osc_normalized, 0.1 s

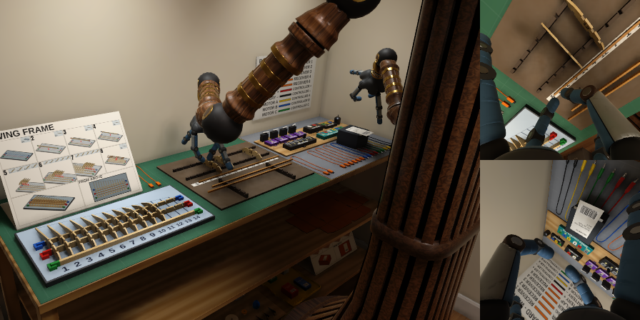R 519 -622 1008, 48 -42 -77, 42 88 -22, 37, tips 0 -29 163, 146 0 157, 0 28 163, -146 0 158. L 659 197 858, -1 2 -100, 0 -100 -2, 10, tips 0 15 179, 146 0 157, 0 -15 178, -139 0 164. Base. Camera -478 1077 1483, 67 -62 -40, -66 -75 5

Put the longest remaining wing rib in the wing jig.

[0.000, 0.000, 0.000, 0.000, 0.000, 0.000, 0.62, 0.000, 0.000, 0.000, 0.000, 0.000, 0.000, 0.000, 0.000, 0.000, 0.000, 0.000, 0.000, 0.073, -0.167, 0.001, -0.010, 0.003, -0.012, 0.90, 0.000, 0.000, 0.000, 0.000, 0.000, 0.000, 0.000, 0.000, 0.000, 0.008, 0.000, 0.006, 0.000, 0.000, 0.000]
